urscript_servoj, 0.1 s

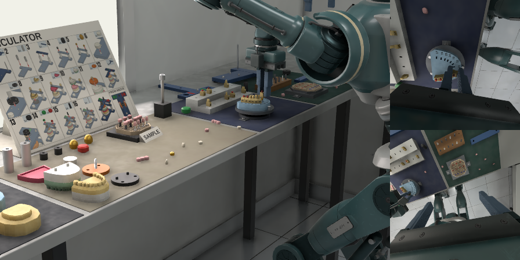R joints 143 38 -103 109 -44 97 -111, 325 -135 291, 0 0 -100, 0 -100 0, 110. L joints 127 40 -120 133 -72 68 -9, 310 137 75, 0 0 -100, -100 3 0, 13. Torso joints 272. Base. Camera -822 1534 553, 67 -67 -31, -70 -71 0
servoj([2.4966, 0.6719, -1.7901, 1.9063, -0.7766, 1.6999, -1.9340]) # right
rq_move(0) # right
servoj([2.2206, 0.6903, -2.0983, 2.3267, -1.2493, 1.1929, -0.1631]) # left
rq_move(225) # left
set_torso([0.272])
set_base([0.000, 0.000, 0.0000])

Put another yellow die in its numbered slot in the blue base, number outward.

servoj([2.2170, 0.6906, -2.1075, 2.3272, -1.2592, 1.1984, -0.1636]) # left
rq_move(236) # left
